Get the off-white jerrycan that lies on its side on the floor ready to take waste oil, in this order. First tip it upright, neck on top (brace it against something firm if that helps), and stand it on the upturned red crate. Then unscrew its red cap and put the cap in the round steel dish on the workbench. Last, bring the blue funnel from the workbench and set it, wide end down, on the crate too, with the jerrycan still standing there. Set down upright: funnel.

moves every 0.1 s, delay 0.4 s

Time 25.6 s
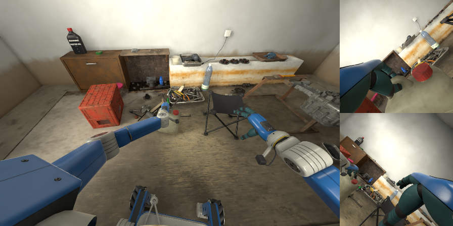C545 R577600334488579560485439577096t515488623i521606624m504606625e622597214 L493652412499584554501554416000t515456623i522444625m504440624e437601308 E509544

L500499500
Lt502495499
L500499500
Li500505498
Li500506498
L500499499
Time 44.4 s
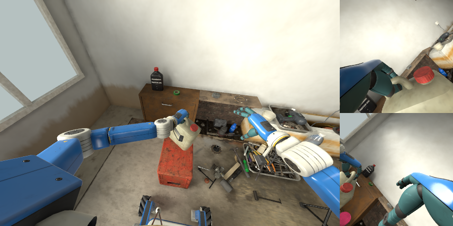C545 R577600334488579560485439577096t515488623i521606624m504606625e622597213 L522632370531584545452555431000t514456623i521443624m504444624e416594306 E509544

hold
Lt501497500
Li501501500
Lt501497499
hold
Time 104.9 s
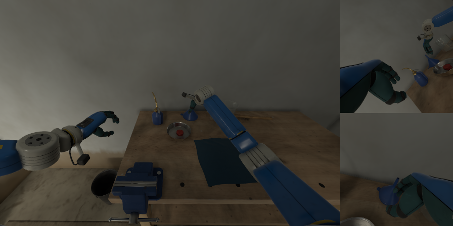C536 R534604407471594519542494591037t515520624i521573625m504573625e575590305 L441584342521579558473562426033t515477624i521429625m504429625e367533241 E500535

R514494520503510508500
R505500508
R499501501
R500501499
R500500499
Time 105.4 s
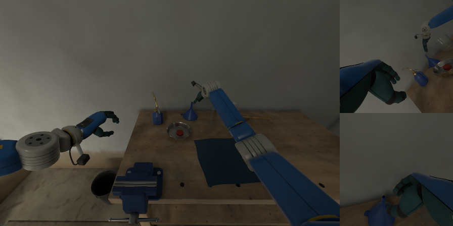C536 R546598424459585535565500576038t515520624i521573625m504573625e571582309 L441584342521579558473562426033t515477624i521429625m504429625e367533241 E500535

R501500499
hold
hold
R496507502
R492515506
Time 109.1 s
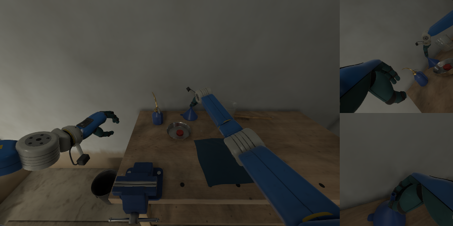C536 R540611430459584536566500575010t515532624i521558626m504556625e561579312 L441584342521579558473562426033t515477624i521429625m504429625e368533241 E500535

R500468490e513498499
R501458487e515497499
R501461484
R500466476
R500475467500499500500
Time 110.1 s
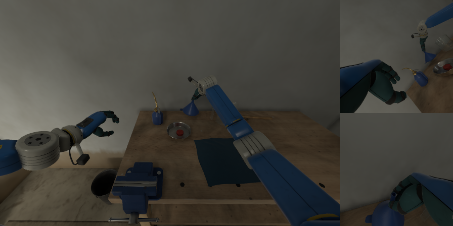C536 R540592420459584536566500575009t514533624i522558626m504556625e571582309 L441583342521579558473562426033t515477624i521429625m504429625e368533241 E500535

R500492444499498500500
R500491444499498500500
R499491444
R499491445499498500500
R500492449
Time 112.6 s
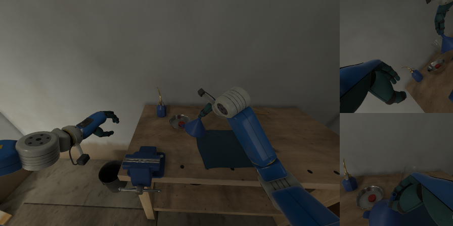C536 R539583363458584533562500579009t516532624i521558625m505555625e589603290 L441584341521579558473561426033t515477624i521429625m504429625e368533240 E500535

B428492517
B425491518
B424491518
B425491518
B425492518
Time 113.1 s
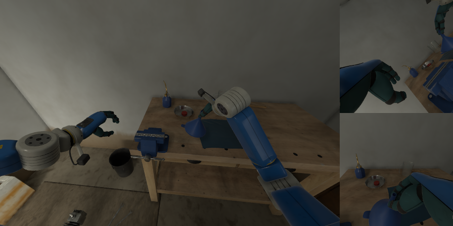C536 R539583363458584534562500579009t516532625i521558625m505555625e589603290 L441583342521579558473562426033t515477624i521429625m504429625e368533241 E500535

B425491518
B427492517
B430492516
B433492516
B436492515
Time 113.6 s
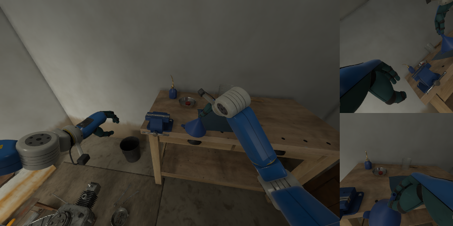C536 R539583363458584534562500579009t516532625i521558625m505555625e589603291 L441583342521579558473562426033t515477624i521429625m504429625e368533241 E500535

B442493514
B446494513
Rt501512496 B452495512
B457496510
B464496509
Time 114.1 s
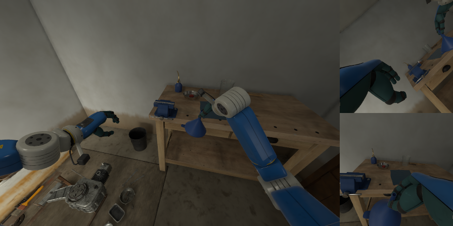C536 R539583364458584534562500579009t516532625i521558625m505555625e589603291 L441583342521579558473562426033t515477624i521429625m504429625e368533242 E500535

B470497507
B477497505
B483498504
B491499502
B496501501
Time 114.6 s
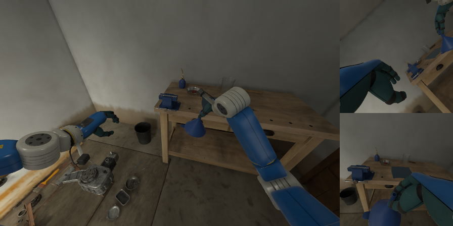C536 R538583364458584534562500579009t515532624i521558625m505555625e588603291 L441583342521579558473562426033t515477624i521429625m504429625e367533242 E500535

B498504503
B495508506
B492512509
B488517513
B485521517
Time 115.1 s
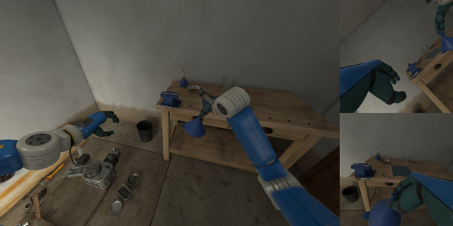C536 R538583364457584534562500579009t515532624i521558625m505555625e588603291 L441583342521579558473562426033t515477624i521429625m504429625e367534242 E500535

B482526520
B479529523
B477533526
B474537529
B471541532
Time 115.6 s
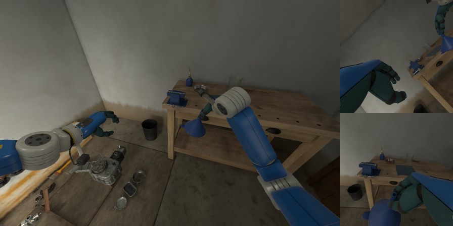C536 R538583363457584533562500579009t515532624i521558625m505555625e587603290 L441583342521579558473561426033t515477624i521429625m504429625e366533241 E500535

B468543535
B466546537
B464550540
B462553542
B460555544
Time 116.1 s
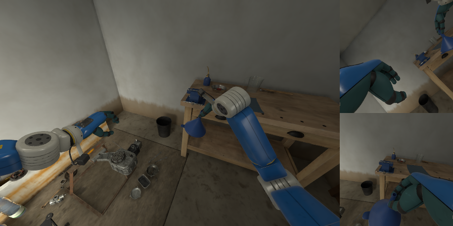C536 R538583363457584533562500579009t515532624i521558625m505555625e587603290 L441583342521579558473561426033t515477624i521429625m504429625e366533240 E500535

B457557546
B456558547
B455559548
B455560548
B454562550
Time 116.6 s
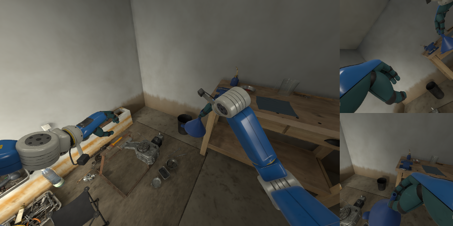C536 R538583363457584533562500579009t515532624i521558625m505555625e588603290 L441583342521579558473561426033t515477624i521429625m504429625e367533241 E500535

B454563550
B454563550
B453562550
B453562551
B454561550
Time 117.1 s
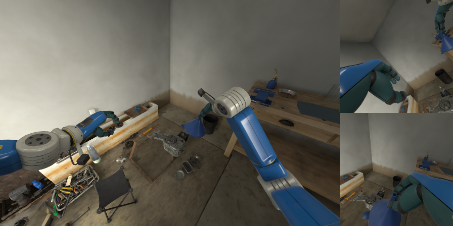C536 R538583363457584533562500579009t515532624i521558625m505555625e588603290 L441583342521579558473562426033t515477624i521429625m504429625e367533241 E500535

B455561549
B456559547
B457558547
B458556546
B460554543
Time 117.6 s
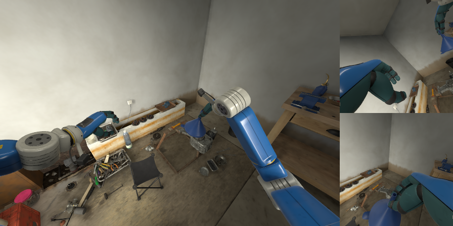C536 R539583363458584534562500579009t515532624i521558625m505555625e589603290 L441584342521579558473562426033t515477624i521429625m504429625e368533241 E500535

B462552542
B465549539
B466546537
B469543534
B471540532
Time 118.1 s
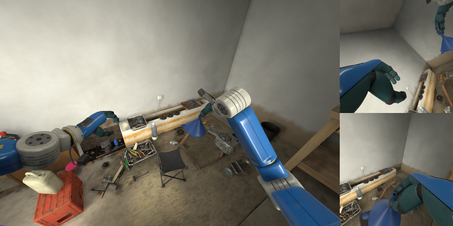C536 R539583363458584533562500579009t515532624i521558625m505555625e589603290 L441584342521579558473562426033t515477624i521429625m504429625e368533241 E500535

B474537529
B476533526
B479529523
B482525520
B486521517
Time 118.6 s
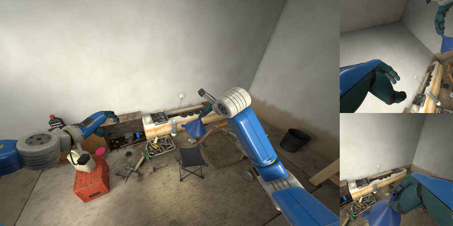C536 R539583364458584534562500579009t515532624i521558625m505555625e589603290 L441584342521579558473562426033t515477624i521429625m504429625e368533242 E500535

B489517513
B492512509
B495507506
hold
B502503502
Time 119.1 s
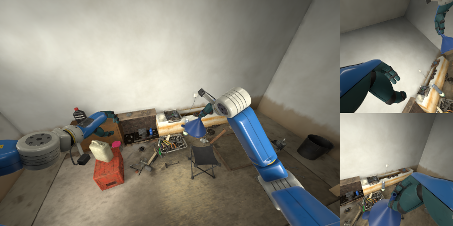C536 R539583364458584534562500579009t515532624i521558625m505555625e590603291 L442583342521579558473562426033t515477624i521429625m504429625e368534242 E500535

B507508503
B512515506
B517521509
B522527512
B527533515
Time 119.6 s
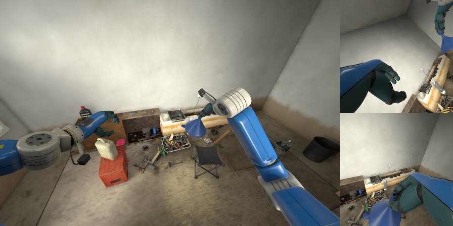C536 R539583364458584534562500579009t515532624i521558625m505555625e589603291 L441583342521579558473562426033t515477624i521429625m504429625e368534242 E500535

B531538517
B535542519
B538546521
B541550523
B543553524
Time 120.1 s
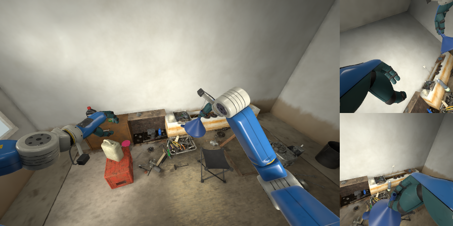C536 R538583364457584534562500579009t515532624i521558625m505555625e587603291 L440583342521579558473562426033t515477624i521429625m504429625e366533242 E500535

B544554525
B545556526
B546558526
B548559526
B547557526
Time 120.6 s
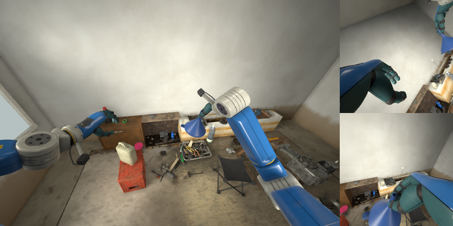C536 R538583364457584534562500579009t515532624i521558625m505555625e587603291 L441583342521579558473562426033t515477624i521429625m504429625e366533241 E500535

B546556526
B544555525
B542552524
B540550523
B537545521
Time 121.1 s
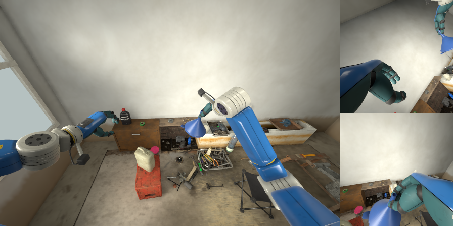C536 R538583363458584533562500579009t515532624i521558625m505555625e588603290 L441583342521579558473562426033t515477624i521429625m504429625e367533241 E500535

B533541518
B530536516
B526531514
B521525512
B516519509
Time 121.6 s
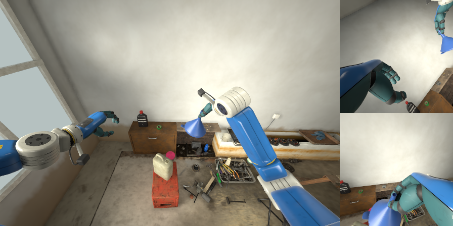C536 R539583363458584533562500579009t515532624i521558625m505555625e589603290 L441584342521579558473562426033t515477624i521429625m504429625e368533241 E500535

B511514507
B506508504
hold
hold
hold
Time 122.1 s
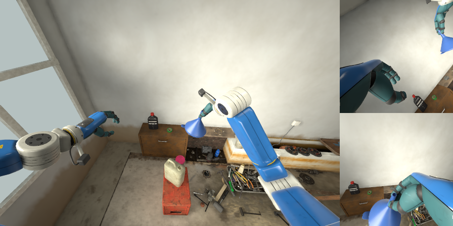C536 R539583363458584533562500579009t515532624i521558625m505555625e590603289 L442584341522579558473562426033t515477624i521429625m504429625e369533241 E500535

hold
hold
hold
hold
hold
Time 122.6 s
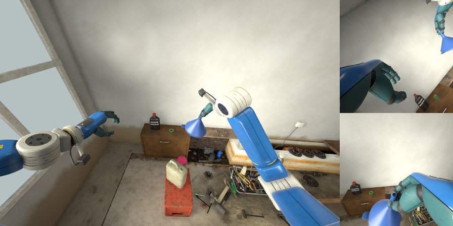C536 R539583363457584534562500579009t515532624i521558625m505555625e589603290 L441583342521579558473562426033t515477624i521429625m504429625e368533242 E500535

hold
hold
hold
R501501499 L501501499
R501505499e500507500 L501505499e500508501
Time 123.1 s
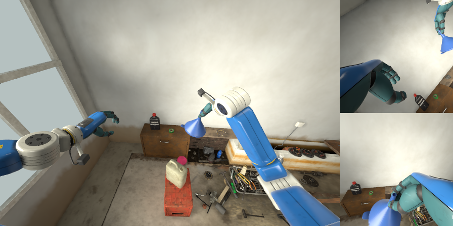C536 R538583363458584534562500579009t515532624i521558625m505555625e589603290 L441583342521579558473562426033t515477624i521429625m504429625e367533241 E500535

R501511499e500512501 L500511499e500513500
R501516499e499518501 L500515499e500518500
R501519499e500520500 L501519499e500522500
R501524499e500524499 L501524498e499526501
R501527499e501526497 L501528498e499528502
R501526499e500526498 L501525499e499527502
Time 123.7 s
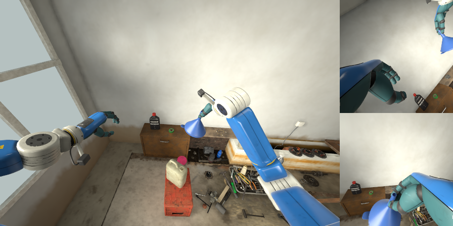C536 R538583364457584534562500579009t515532624i521558625m505555625e589603290 L441584342521579558473562426033t515477624i521429625m504429625e367533242 E500535

R500523499e500524499 L501522499e499525501
R500520499t503511497e499522501 L500520499e500523500
R501520498e500522501 L500521498e500523500
R501520498e500523501 L501520499e500524501
R501522499e500523500 L501522499e500524501
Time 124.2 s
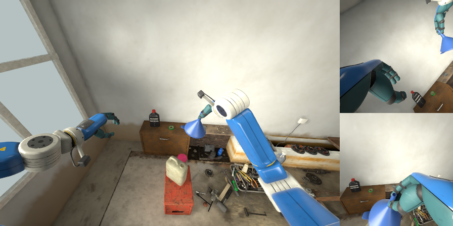C536 R538585364457584534562500579009t515532624i521558625m505555625e589604289 L441585342521579558473562426033t515477624i521429625m504429625e367535242 E500535

R501522499e500523500 L501522499e500524501
R501523499e500524499 L500523499e500525501
R501521499e500522500 L501520499e500524500
R501521499e499523500 L501521499e500524501
R501520499e499522501 L501520498e500523500
